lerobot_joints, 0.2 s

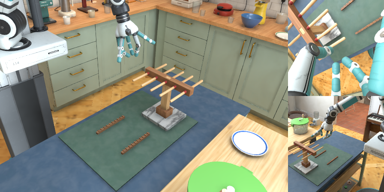R joints -42 15 109 -13 40 -129, 498 353 371, 30 9 -95, -95 1 -30, 26, tips 0 -21 147, 112 -37 130, 12 17 147, -12 17 147, -112 -37 130. Torso joints 808. Base. Camera 1232 -384 857, -54 62 -57, 73 68 5
{"j1.pos": -42.3, "j2.pos": 15.4, "j3.pos": 108.8, "j4.pos": -12.5, "j5.pos": 39.7, "j6.pos": -129.2, "grip.pos": 17, "thumb_x.pos": 0.0, "thumb_y.pos": -21.4, "thumb_z.pos": 146.8, "index_x.pos": 112.4, "index_y.pos": -36.8, "index_z.pos": 129.6, "middle_x.pos": 12.2, "middle_y.pos": 17.2, "middle_z.pos": 146.7, "ring_x.pos": -12.2, "ring_y.pos": 17.1, "ring_z.pos": 146.6, "little_x.pos": -111.7, "little_y.pos": -36.5, "little_z.pos": 130.2, "t1.pos": 808.1, "forward.pos": 0.0, "left.pos": 0.0, "turn_left.pos": 0.0}

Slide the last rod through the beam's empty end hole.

{"done": true}
